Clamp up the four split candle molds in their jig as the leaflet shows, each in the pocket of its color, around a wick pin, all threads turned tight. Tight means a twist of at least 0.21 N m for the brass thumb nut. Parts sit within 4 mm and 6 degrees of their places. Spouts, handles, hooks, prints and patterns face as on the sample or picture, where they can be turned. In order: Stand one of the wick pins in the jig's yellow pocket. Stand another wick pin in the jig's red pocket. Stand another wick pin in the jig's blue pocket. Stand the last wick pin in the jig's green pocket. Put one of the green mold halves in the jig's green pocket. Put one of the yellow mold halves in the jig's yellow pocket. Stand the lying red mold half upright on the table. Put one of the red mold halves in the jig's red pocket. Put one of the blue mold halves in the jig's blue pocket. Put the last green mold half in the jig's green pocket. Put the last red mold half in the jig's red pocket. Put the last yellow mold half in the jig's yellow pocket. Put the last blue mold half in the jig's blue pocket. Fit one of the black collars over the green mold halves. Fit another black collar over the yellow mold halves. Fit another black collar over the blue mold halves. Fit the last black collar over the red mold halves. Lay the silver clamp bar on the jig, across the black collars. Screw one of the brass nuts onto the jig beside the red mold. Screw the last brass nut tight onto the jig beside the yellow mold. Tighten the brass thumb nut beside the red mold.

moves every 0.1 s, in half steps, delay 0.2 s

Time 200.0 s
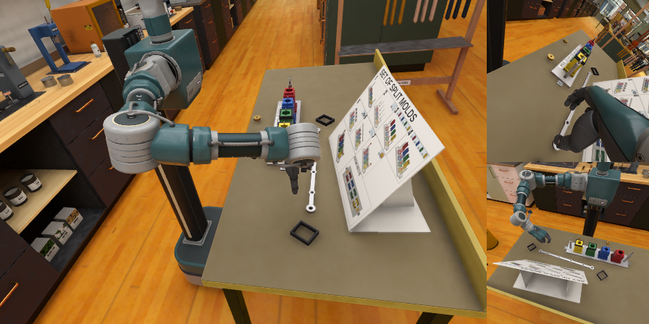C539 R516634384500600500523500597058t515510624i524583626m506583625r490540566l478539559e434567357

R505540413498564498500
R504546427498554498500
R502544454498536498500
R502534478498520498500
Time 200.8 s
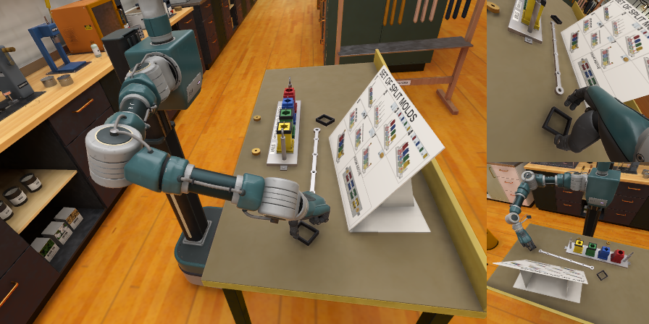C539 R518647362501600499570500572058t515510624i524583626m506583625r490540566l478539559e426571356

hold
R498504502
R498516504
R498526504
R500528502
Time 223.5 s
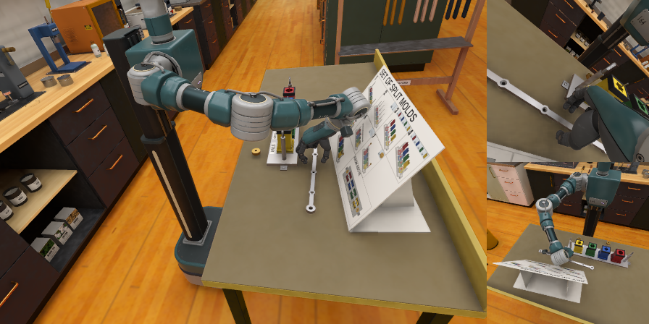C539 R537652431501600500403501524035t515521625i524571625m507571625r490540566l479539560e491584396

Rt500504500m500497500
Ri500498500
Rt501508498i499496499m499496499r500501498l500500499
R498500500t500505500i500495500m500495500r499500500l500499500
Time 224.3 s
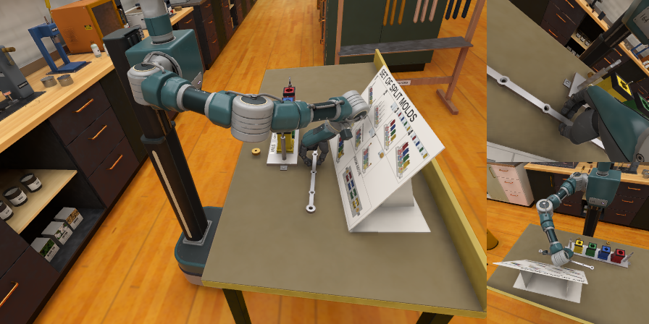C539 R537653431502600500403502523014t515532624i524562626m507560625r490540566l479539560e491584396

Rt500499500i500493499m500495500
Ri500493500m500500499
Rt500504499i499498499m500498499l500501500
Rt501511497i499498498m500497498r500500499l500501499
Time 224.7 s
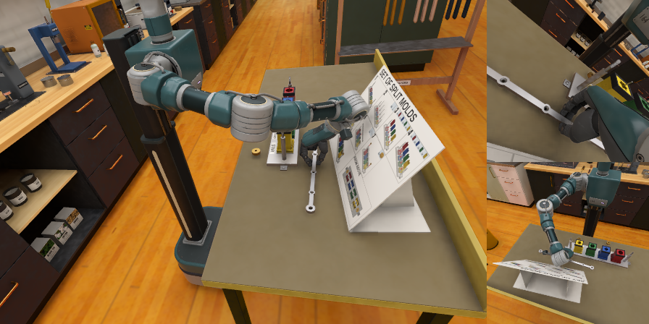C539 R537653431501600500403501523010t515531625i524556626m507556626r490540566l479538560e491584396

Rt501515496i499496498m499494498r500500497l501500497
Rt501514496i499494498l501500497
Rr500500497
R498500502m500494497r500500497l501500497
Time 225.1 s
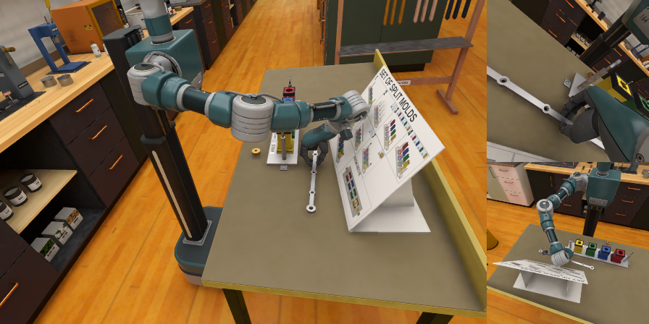C539 R537653431501600500403501523008t515533624i524556626m506556625r490540564l479539557e491584396

R498492502r500500497
R498478502
R498462502r500500497l500500498e504478498
R498464502
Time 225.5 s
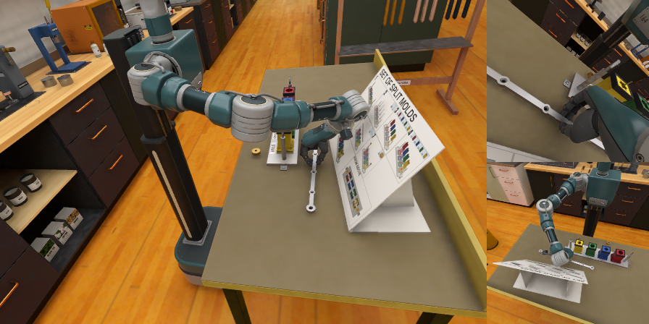C539 R537651431501600500403501524008t515533624i524556626m507556625r491540560l480539554e490584396

R498478502
Rr499501498l500501499
hold
hold
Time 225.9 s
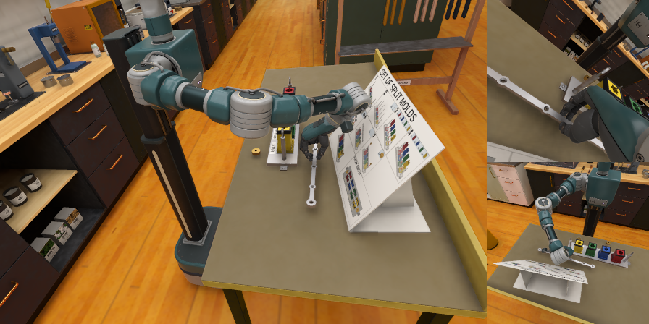C539 R537647431502600500403502523008t515533624i524556626m507556625r490540558l479539553e490581395

R499484514r500501499l500501499
R500468526
R502442546500496500500
R501428560500494500500r500502499l500501499
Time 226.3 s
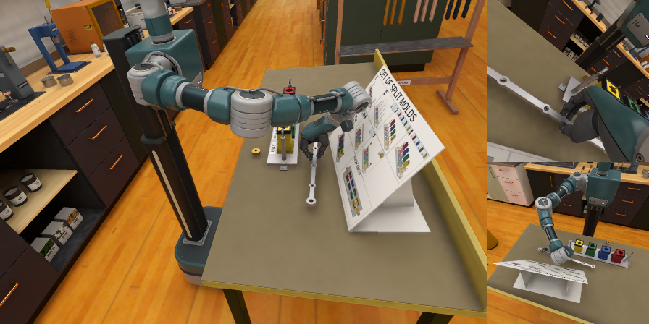C539 R537644433502600500403502524008t515533624i524556626m507556625r490541557l478541551e491579395

R498418576e518462531
R488422583500496500500e521462533
R479426590
R471436594
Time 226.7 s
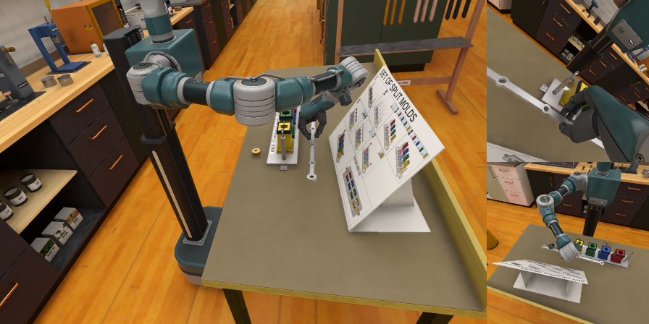C539 R537629447502600500402502520008t515533624i524556626m507556625r490543556l478542551e494572401

R467442597502498500500e517474537
R463446599e517472541
R461450599e517476545
R462456601e518480551
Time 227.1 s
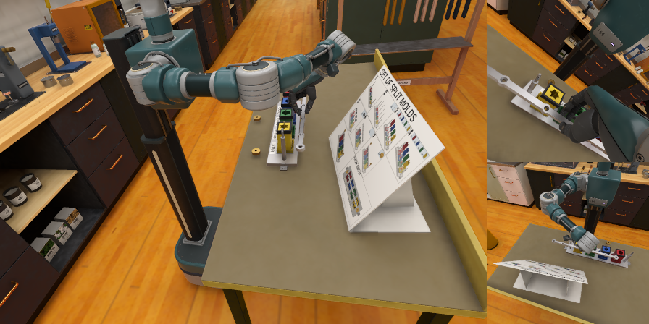C539 R530618465502600500402502519008t515533624i524556626m507556625r490543556l478542551e497567408

R461472597
R465490589500498502500
R475510560
R488524531
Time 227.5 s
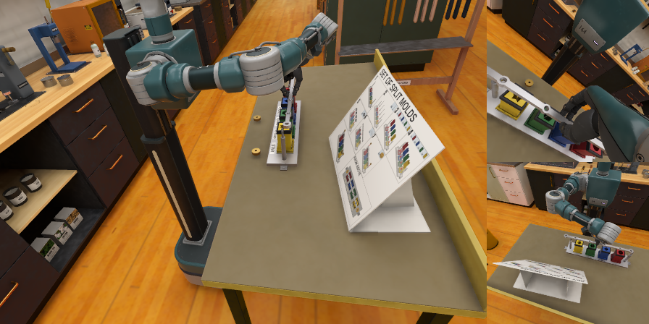C539 R523612484501600500402501518008t515533624i524556626m507556625r490543556l478542551e501564417

R496520506
R496508500
hold
hold
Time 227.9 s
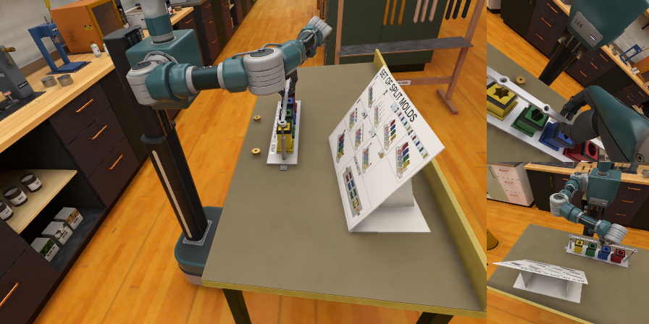C539 R521615488501600501402501518008t515533624i524556626m507556625r490543556l478542551e501567420

hold
R500502502500502500500
R500508502500502502500
R498510502t502512497m499493497
R496508502502500502500
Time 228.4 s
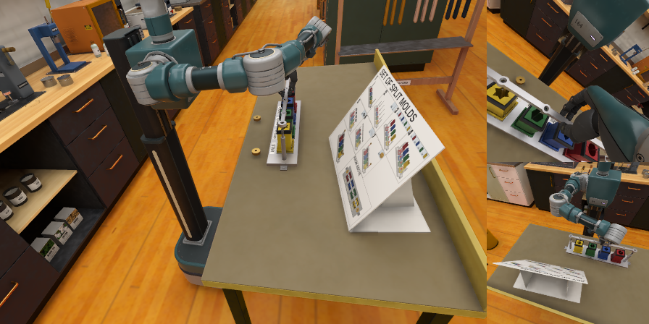C539 R521616488501600501402500519008t515533624i524556626m507556625r490543556l478542551e501567420

R496504502
R498504502
R498510502e500498502
R498516502
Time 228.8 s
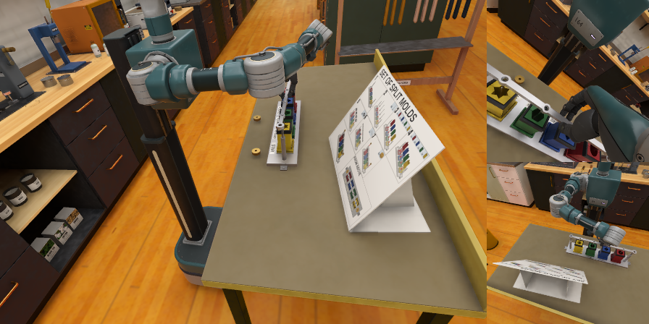C539 R521617488499600502402499519008t516533625i524556626m506556625r490543556l478542551e501569419

R498512502
hold
hold
R498504502
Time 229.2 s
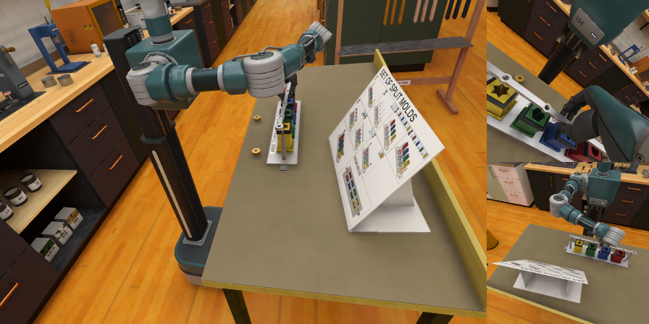C539 R521619488500600502402499519007t516533625i524556626m506555625r490543556l478542551e501568420

R498502502498498500500
R498498502500496500500
R498496502500494500500
R498494502
R498492502500496500500t500513496i499495498
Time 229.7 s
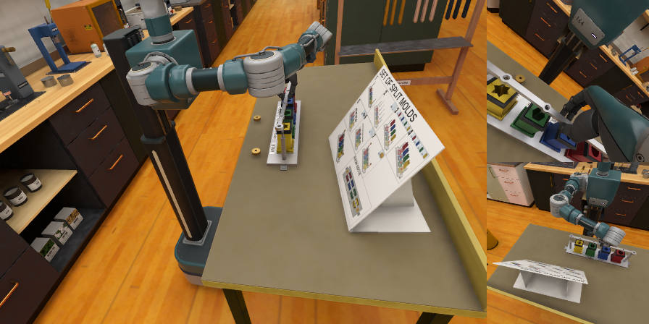C539 R521618488499600502401499517008t516533625i524556626m506556625r490543556l478542551e502568420

hold
hold
hold
hold
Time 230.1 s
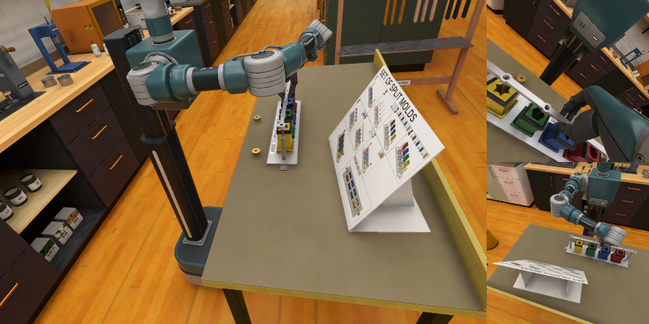C539 R521617488499600502401499515008t516533625i524556626m506556625r490543556l478542551e502568420

hold
hold
R496500500
hold
hold
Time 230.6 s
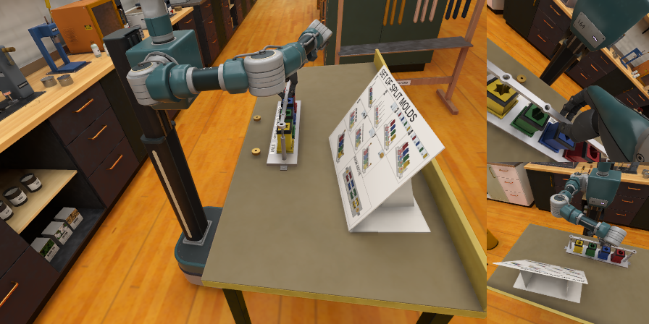C539 R521618488499600502401499515008t515533625i524556626m506556625r490543556l478542551e502568420

hold
R498498502502500498500
R498498500
R498500500502498498500
R498504502
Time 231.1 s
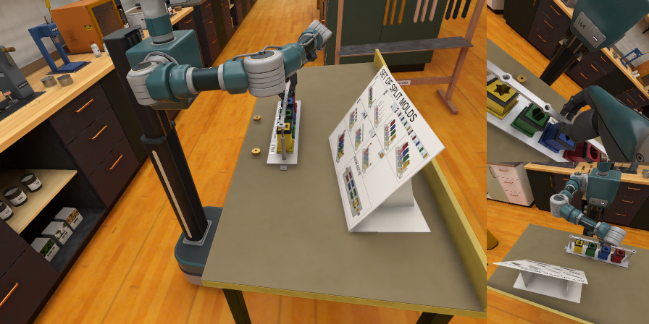C539 R521618488500600503401500515008t515533625i524556626m506556625r490543556l478542551e501568420

R498510502
R498516502
hold
hold
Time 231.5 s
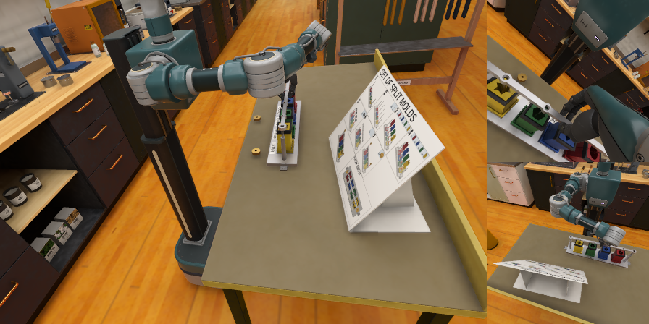C539 R521619488500600503401500514008t515533625i524556626m506556625r490543556l478542551e501569419

hold
R498504502t499513496
R498512502
R498516502
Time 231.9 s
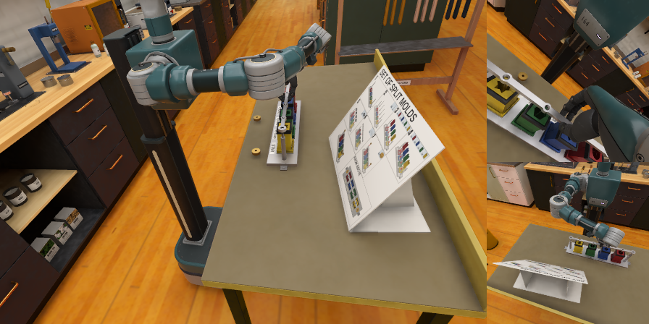C539 R521620488500600503401500514008t515533625i524556626m506556625r490543556l478542551e502570420

R498516502
R498516500
R498518500
hold
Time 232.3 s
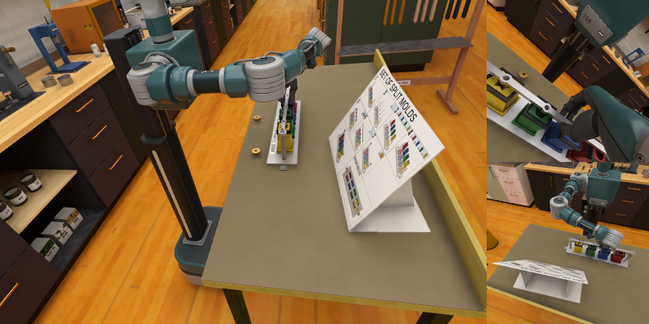C539 R521624488500600503401500514008t515533625i524556626m506556625r490543556l478542551e502572420

R498504502
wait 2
R498502502t500506498i499498499m500497498
Rt501500500i500499500m500499500e502494502
R498502502t500499500i500501500m500501500
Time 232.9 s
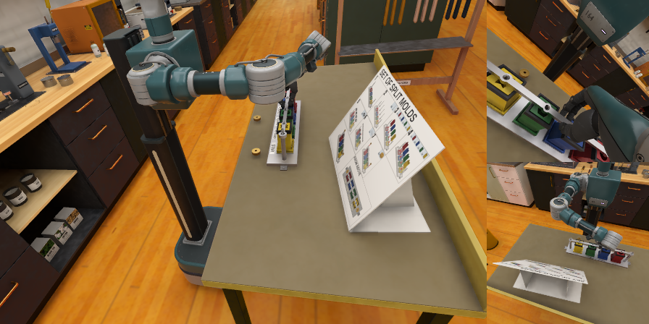C539 R521626488500600503401500514008t515533625i524556626m506556625r490543556l478542551e502573420

Rt500499500i500502500m500502500
Rt499498500i500503500m500503500
Rt500498500i500503500m500503500
Rt500495500i500507500m500507500r500499504l500499503
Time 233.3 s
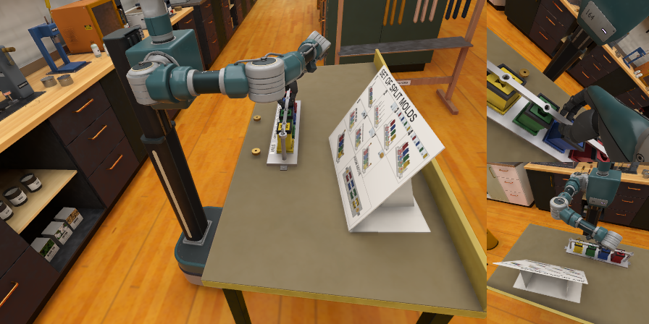C539 R521626488500600503401500514012t515531625i524558626m506557625r490543556l478542551e502572420

R496498500t500498500
R494484500500502500500r500498507l501498506
R488470497500510500500i500501500m500502500l501499503
R465464485500530500500r500501503l501498503
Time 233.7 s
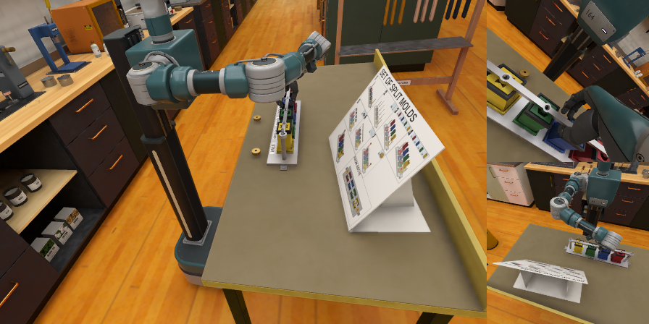C539 R521626488500600503401500514022t515527625i524565626m506564625r490542559l478541553e502572419

R439472469498550500500r500500502l501499503
R426494450498568500500r500500502e444490372
R423518438498578500500r500499502e425496361
R428538429498584502500l500500501e407506359
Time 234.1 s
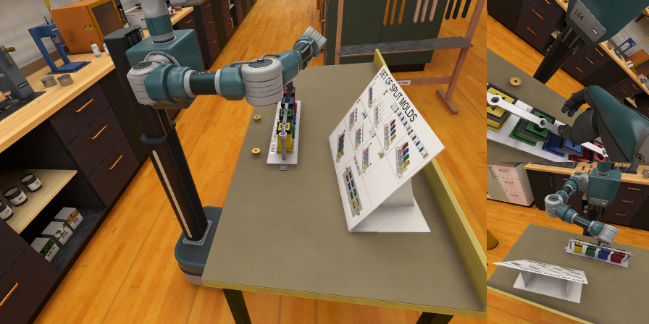C539 R513620484501600502407500537023t515528625i524565626m506565625r490541564l479539558e495569403

R432550427498584502500e394516368
R438556427498584502500e385516382
R440564428498582502500e378516395
R447568436500572502500
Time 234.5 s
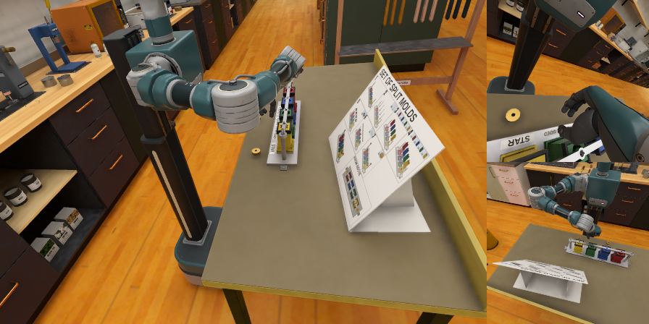C539 R498630467502600500448501586023t515528625i524565626m506565625r490540566l479539559e475571376

R456570447500560502500
R471558466500540502500
R485544483498522502500
R496526494498508500500
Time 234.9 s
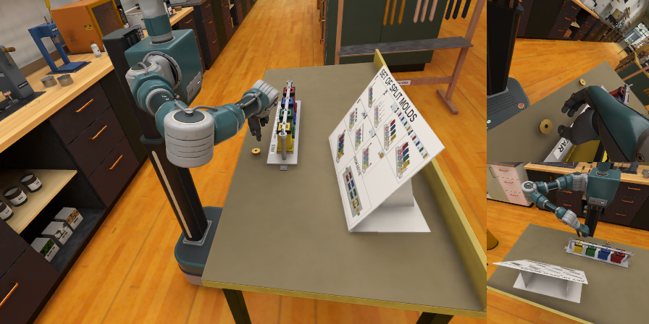C539 R490642456501600500486500599023t515528625i524565626m506565625r490540566l479539559e455575363

hold
hold
R498498502500500500500
hold
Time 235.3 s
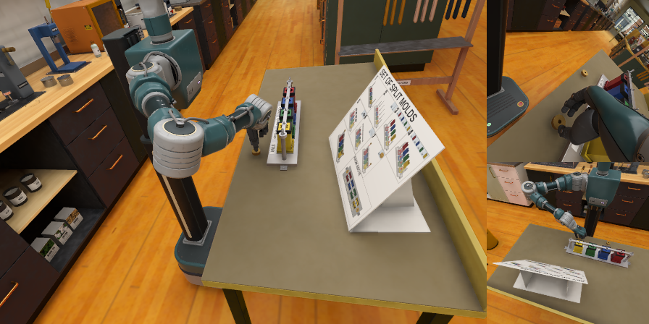C539 R489646455501600500492500600023t515528625i524565626m506565625r490540566l479539559e454577363

R498506502t500496499i500505500m500505500
R498518502t500491499i500510500m500510500
R498526502e504508504
R500528502i500505500m500505500e504506502
R500522502
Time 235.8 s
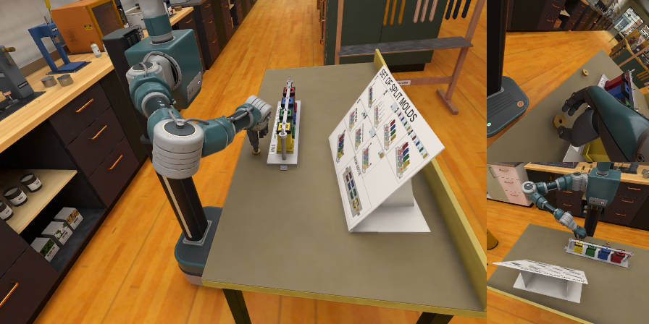C539 R489648455500600500492500600035t515522624i524572626m506572625r490540566l479539559e454578363

hold
hold
hold
hold
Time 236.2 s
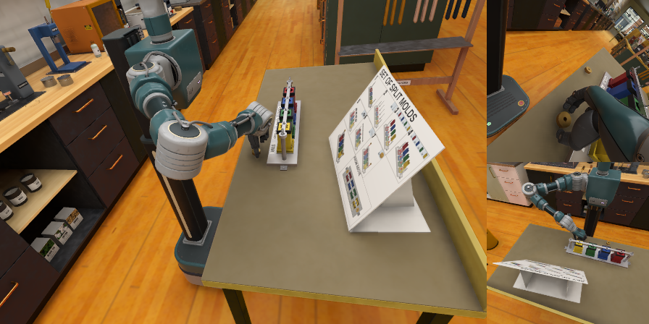C539 R489652454500600500492500600041t515519624i524575626m506575625r490540566l479539559e455578363

hold
R500500504
hold
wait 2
Rt500502500i500496500m500498500
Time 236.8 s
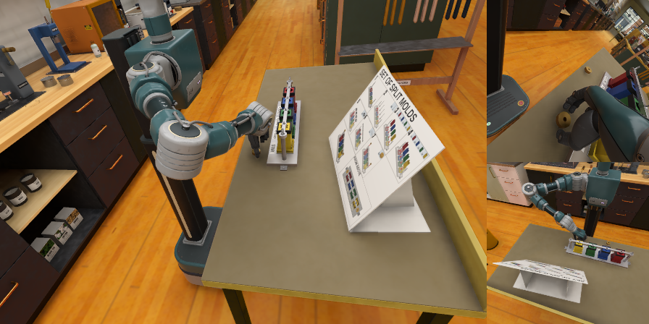C539 R489652455500600500492500600041t515519624i524575626m506575625r490540566l479539559e455578364

R496502502t500508500i500491500m500492500
R496504502t500506501i500494500m500494501
Rt500505499i499498499m500498499
Rt501509498i499497498m500497498r500500497l500501498
Rt501513497i499494499m500495498l501500497
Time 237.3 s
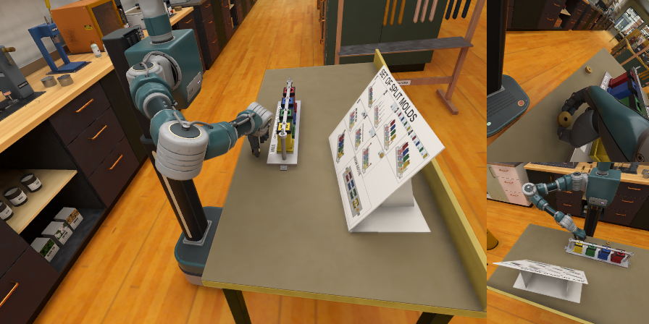C539 R489652455501600500492500600029t515525624i524568625m506569625r490540566l479539559e455579364

Ri499494499r500500497l501500497
R500496504i499492499m500495499r500500497l501501497
R500490504t501512497i499492498m500494498l500500497
R498480502r500500497l500500498
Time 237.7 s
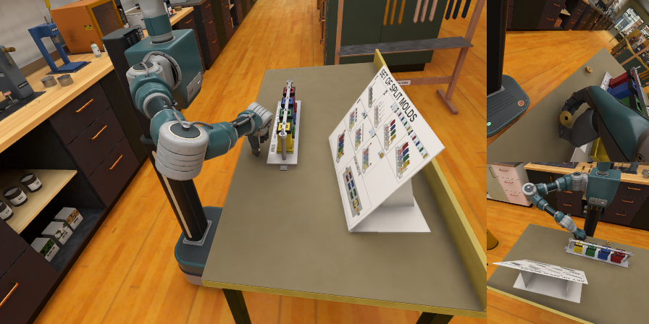C539 R489652455500600500492500600026t515527624i523568625m506568625r490540562l479539556e455579364

R498468502r500500497l500500498
R498460502
R498470502
Rr499501498l500501499
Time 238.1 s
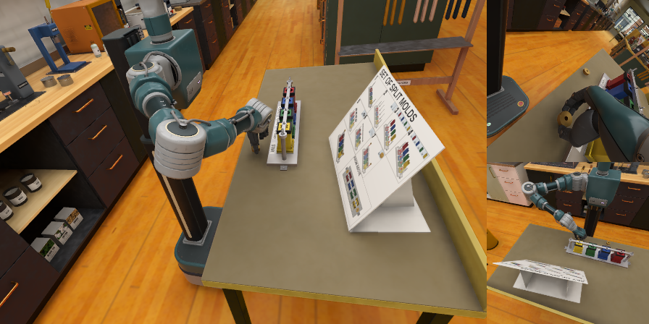C539 R489647455501600500492500600025t515527624i523567625m507568624r491540558l479540553e454577363

hold
hold
R502484506500498500500r500501499l500501499
R509464509500492500500
R525442518500478498500
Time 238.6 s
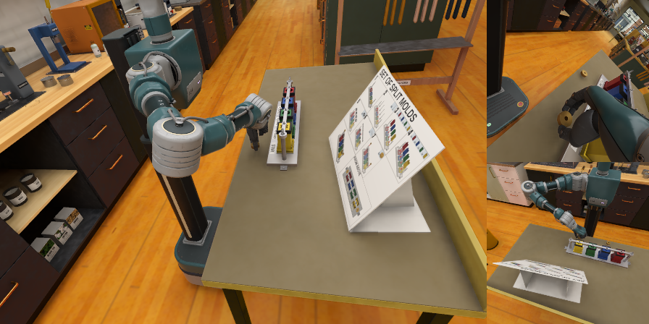C539 R489645455500600500492500600025t515527624i523567625m507568624r490541557l478541552e454576363

R540430527500466500500e558472528
R557422536498452500500
R567424543498444500500r500501499
R574428546500440500500
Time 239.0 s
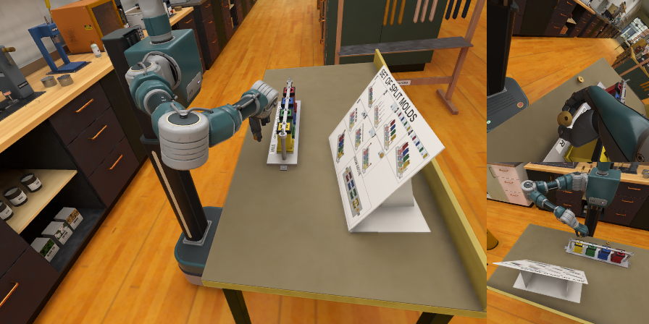C539 R495634458501600500475500597025t515527624i523567625m507568624r490542556l478541551e465571369

R576430546500438500500e597480589
R578432546500436500500e592474599
R580436546500436500500e585474608
R576442544500440500500e575478613
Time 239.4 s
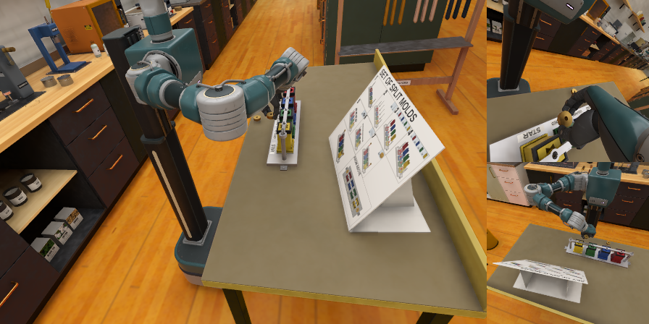C539 R512617468501600500433501575025t515527624i523567625m507568624r490543556l478541551e484566386

R567446539500446498500e560478608
R550460528500458498500
R534472519500472498500
R515488509498486500500
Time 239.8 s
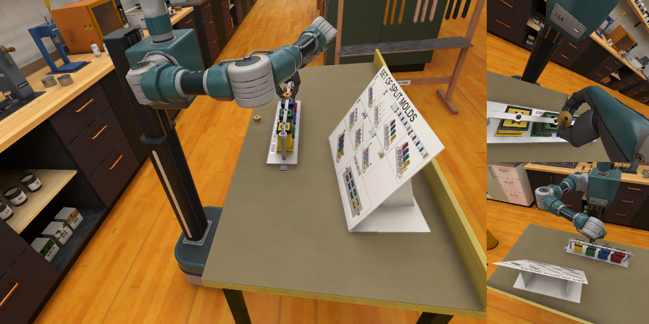C539 R525608475501600500412501547025t515527624i523567625m507568624r490543556l478541551e496562406

R504496504
hold
hold
hold
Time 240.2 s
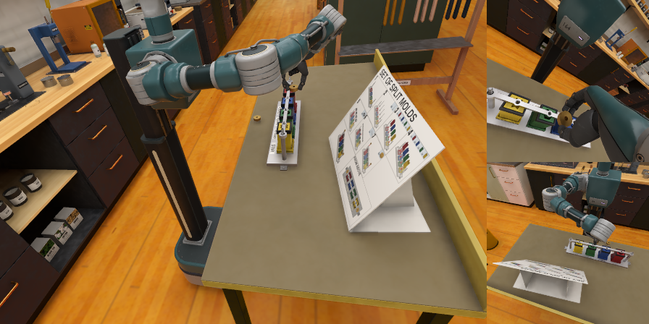C539 R528605477500600500408501539025t515527624i523567625m507568624r490543556l478541551e498561411

hold
B500501500
B499507500
B497518500
B494532500
B492544500
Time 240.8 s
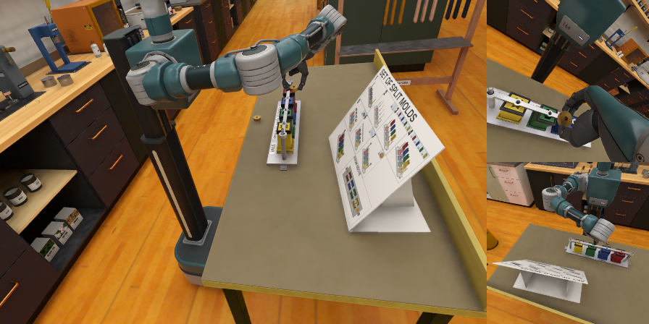C539 R528605477501600500408501539025t515527624i523567625m507568624r490543556l478541551e498561413

B490554500
B489561500
B488564500
B488565501
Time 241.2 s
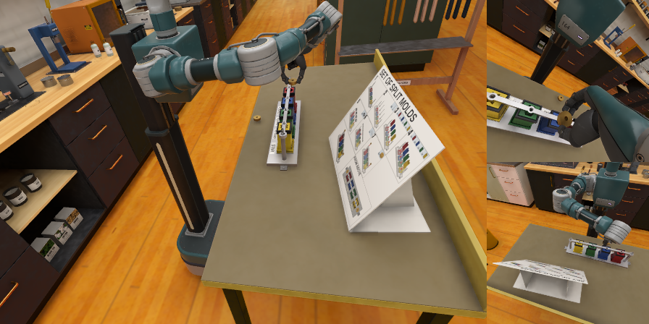C539 R529605497501600499408501539025t515527624i523567625m507568624r490543556l478541551e500561434

B489562501
B490557500
B492548500
B493538500
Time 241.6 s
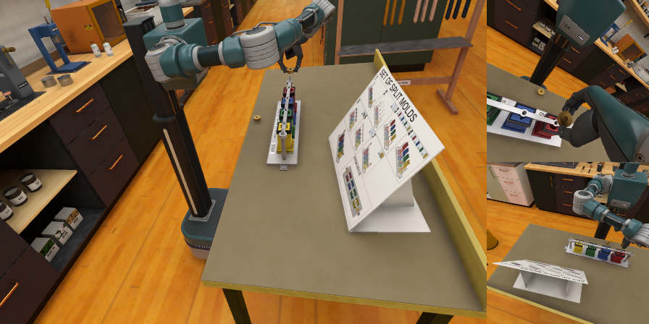C539 R531605523501600499408501539025t515527624i523567625m507568624r490543556l478541551e501561459

B495525500
B498512500
hold
hold
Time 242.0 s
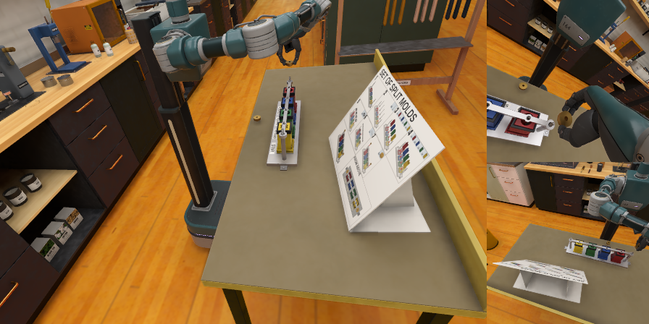C539 R532605538500600499408501539025t515527624i523567625m507568624r490543556l478541551e502561471

hold
hold
hold
hold
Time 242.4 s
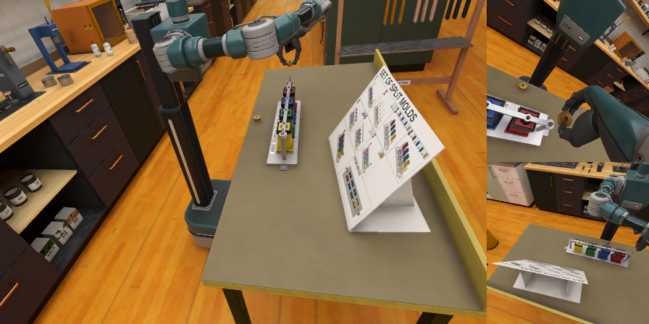C539 R532605536500600500408501539025t515527624i523567625m507568624r490543556l478541551e502561471

hold
hold
R498500502500480500500
R498504502500460500500
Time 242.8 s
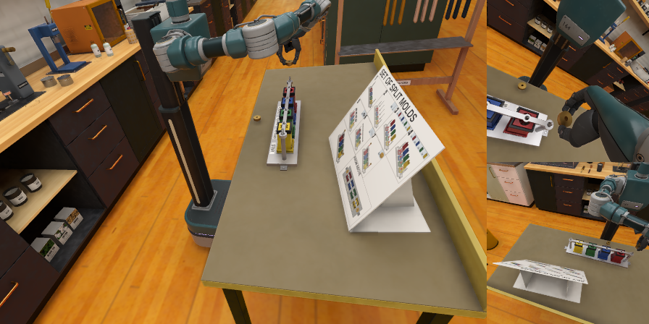C539 R532605537501600499408501539025t515527624i523567625m507568624r490543556l478541551e502561471

R498506506500438500500e516490553
R496508506500426500500e513462561
R496506504500420498500e507446560
R496508502500418498500e502452554
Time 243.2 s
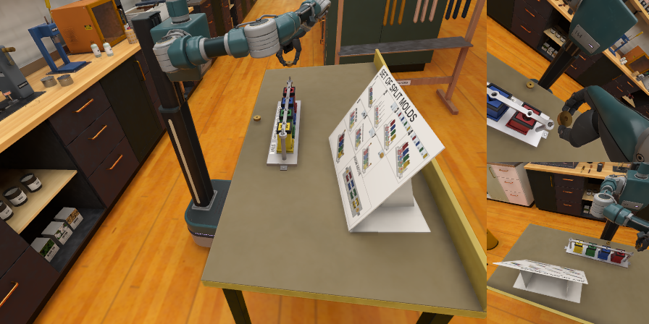C539 R532606537500600500400500510025t515527624i523567625m507568624r490543556l478541551e504559479

R498510502500418500500e502470548
R498516502498418500500e501478542
R498524502500420500500e502488530
R498532502500426500500
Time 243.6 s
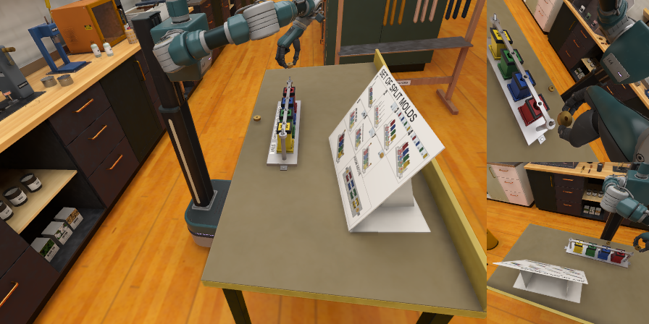C539 R532609537501600500411501455025t515527624i523567625m507568624r490543556l478541551e505551489

R498536502500450500500
R498532500500474500500e506528500
R498520500
hold
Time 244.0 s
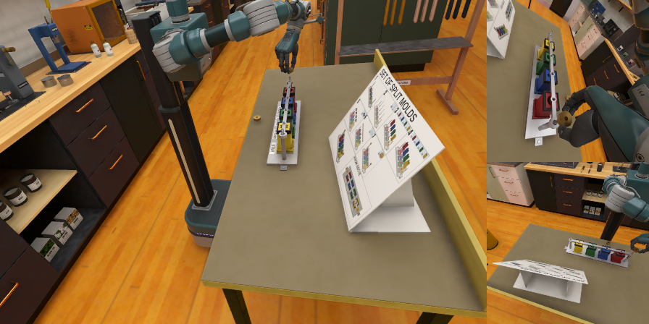C539 R532615537501600499438500421025t515527624i523567625m507568624r490543556l478541551e505553491

R498500502500500498500
hold
hold
R496500500
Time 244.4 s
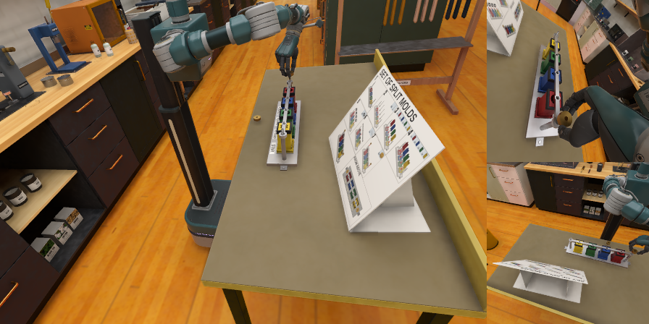C539 R532617537501600500440501420025t515527624i523567625m507568624r490543556l478541551e506554491

R496502500
R496504502
R498504502
R498506502
